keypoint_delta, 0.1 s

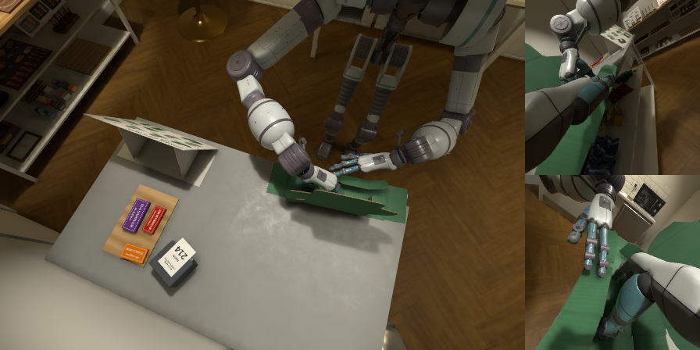R 187 1023 353, 1 100 -2, 93 -2 -36, 110, tips 19 -7 153, 30 122 155, 4 123 154. L 344 1053 426, -24 97 -7, 96 25 14, 35, tips 72 -128 92, 37 -177 119, 6 -190 126. Base. Camera 1893, -4 93 38, 100 5 0

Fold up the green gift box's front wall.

R500511499514500498487500509t503504500i500500500m501499501 L498510491500496508528509508t500500500m488523519 B500500500
